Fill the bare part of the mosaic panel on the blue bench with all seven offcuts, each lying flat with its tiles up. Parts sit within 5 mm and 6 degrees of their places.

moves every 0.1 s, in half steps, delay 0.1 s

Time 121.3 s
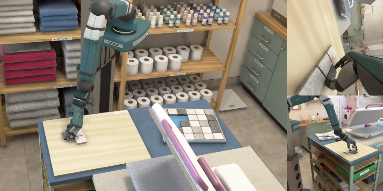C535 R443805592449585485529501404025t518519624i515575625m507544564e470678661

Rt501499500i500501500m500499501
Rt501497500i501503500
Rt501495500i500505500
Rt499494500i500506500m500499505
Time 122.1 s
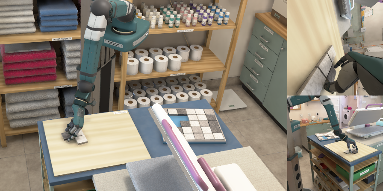C535 R443805592447583483531500405036t516512624i515582625m507544569e470678661

R500484500t499495500i500505500
R500480500500502498500t500485500i500515500
R500480500500504496500t500480499i500518499
R500486500503512486500t500482499i500515499
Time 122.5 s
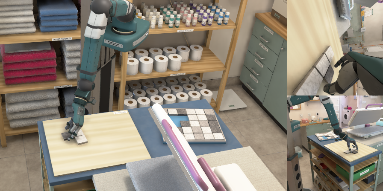C535 R443803592447583483531500405042t515508624i515586625m506543574e470676662

R500492500506524474500i500509498
R498494500508534463500
R498494500505544458500m500500501
R500494500501552454500
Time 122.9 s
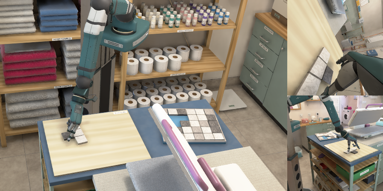C535 R444800592461592494514500401071t515488623i515604624m506543574e470673663

R500494502497558454500
R498498504491562454500
R498500506485562457500
R499502508481562459500
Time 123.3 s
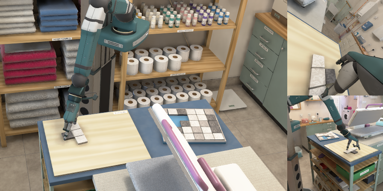C535 R445800593491600502477500403070t515488623i515603625m506543575e468672665

R501502510477560459500
R501504512472558464500
R503508514468552466500
R503508514468544472500
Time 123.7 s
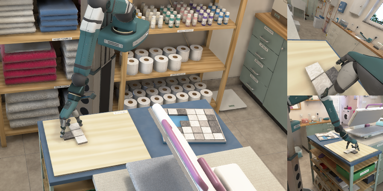C535 R446800594521596480432500427070t515488623i515603625m506543575e467672665

R503508512471534478500
R503506508479522485500
R502504504488510493500
R502502502496504496500
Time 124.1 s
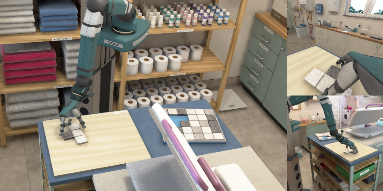C535 R447801596529584454415500447070t515488623i515603625m506543575e466676664

R500500500
R500500500500500500500
R500500500
hold
hold
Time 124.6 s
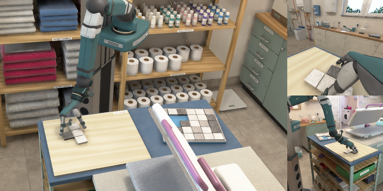C535 R447801596529583452414500448071t515488623i515603624m506543575e465676664

hold
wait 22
R500500500492506495500
R502502502483512491500
R502508502486510493500
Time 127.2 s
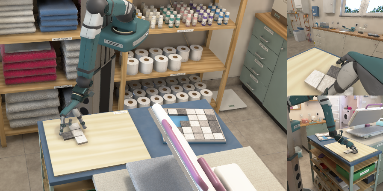C535 R447801596529580448413500451071t515488623i515604624m506543575e465677664

R502512500492506495500
R500520500
R500524500498500500500t500502501i500499500
R500520500
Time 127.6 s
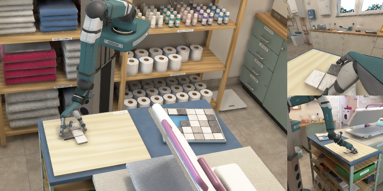C535 R447804596530576442411501455071t515488623i515604624m506543575e465681662

R500512500t500507502i500497501
R500506502t500511503i500493502m500500499
Rt500523504i500481504m500500497
Rt501537503i501467503
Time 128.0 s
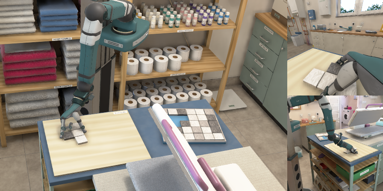C535 R447806596529576442411500455068t516490624i516602625m506543574e464683661

Rt500540501i501463502m500500497
R500506500504498502500t500538501m500500497
R500504498508494503500t500536501i501466502m500500497
R500504496517488509500t499534501i501468502m500500497
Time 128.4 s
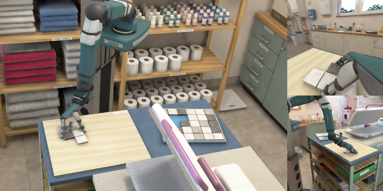C535 R447806596530576443411500454062t517494625i516599626m507543571e465683661

R501502492523480515500t498533501i501470502m500500497
R505502490529474518500t497532501m500500497
R509502487531468520500t496531502i501472503m500500497
R509502487529464522500t495528502i501474503m500500497
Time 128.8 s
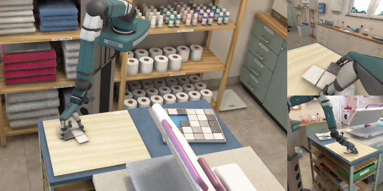C535 R447806595528587459418499443062t519494625i515599626m507544567e465679662

R511502489528460524500t494525502i501476503
R513502491526456526500t493525502m500501498
R513504491522458525500t494531502i502471503
R512504495515470517500t494539500i502463501
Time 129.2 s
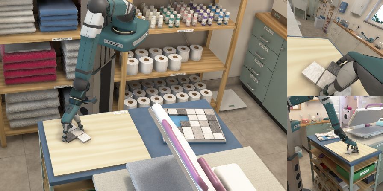C535 R448806594519597484437499422063t519494625i515599626m507544564e467677663

Rt495540500i502462501m500501499
R504506502494512492500i503461501
R500506504485534479500t498540500
R500508506480538475500
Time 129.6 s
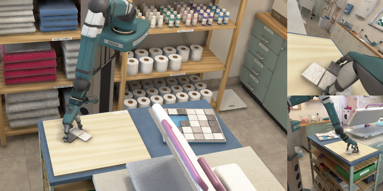C535 R449806593517598486440499420062t511495624i517599626m507545563e468677663

R498504506481532479500t507539501i499461501
R498490506487518489500t513539501
R496472502t514539501
R498460502
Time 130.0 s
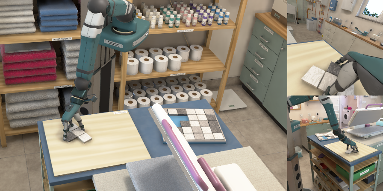C535 R449804594526593473426500432062t513495625i517599626m507545562e467676663

R508462505
R533478512500496500500
R557492518500490500500t501540500i501461501
R584498527500486500500
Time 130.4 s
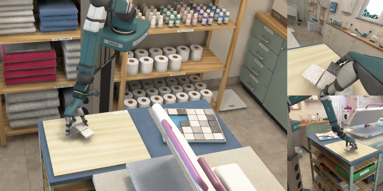C535 R454798596526593473428500431062t517495625i516599626m507545562e469670665

R604496535500482500500
R617498539500478500500
R623498538500476500500
R623500538502476498500
